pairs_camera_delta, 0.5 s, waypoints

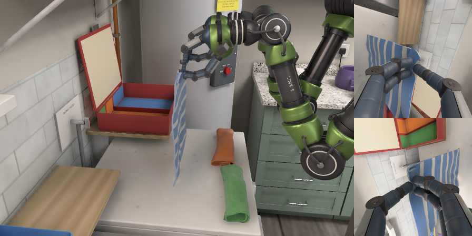R 47 -203 981, -70 57 44, 68 71 16, 0, tips 0 -8 143, 12 8 145, -12 8 145. L 22 -122 806, -71 62 33, -70 -66 -27, 0, tips 0 9 143, 12 -9 144, -12 -9 144. Base. Camera 628, 1 -91 -42

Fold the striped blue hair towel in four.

R: position x=+23 y=+12 z=+0 thumb thumb_x=+0 thumb_y=+11 thumb_z=-6 index index_x=+0 index_y=-8 index_z=-3 middle middle_x=+0 middle_y=-9 middle_z=-4 | L: position x=+23 y=+13 z=-1 grip=-1 thumb thumb_x=+0 thumb_y=-10 thumb_z=-5 index index_x=+0 index_y=+6 index_z=-3 middle middle_x=+0 middle_y=+7 middle_z=-3 | base forward=+0 left=+0 turn_left=+0.0
